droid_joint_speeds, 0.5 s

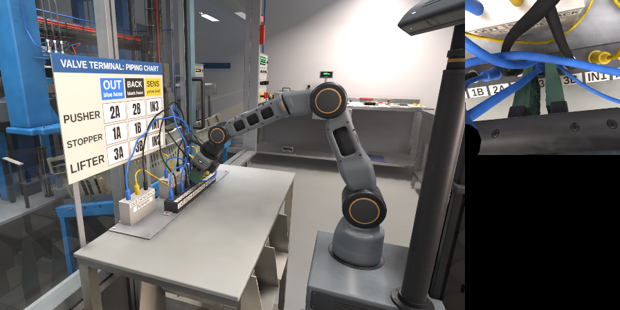R joints -2 16 101 0 32 1, 596 15 73, 52 1 -85, 2 -100 0, 11. Torso joints 298. Base. Camera 139 861 408, 34 -90 -26, -93 -36 1

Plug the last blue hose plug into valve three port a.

[0.00, 0.02, 0.03, 0.00, -0.05, 0.00, 1.00, -0.001, 0.000, 0.000, 0.000]
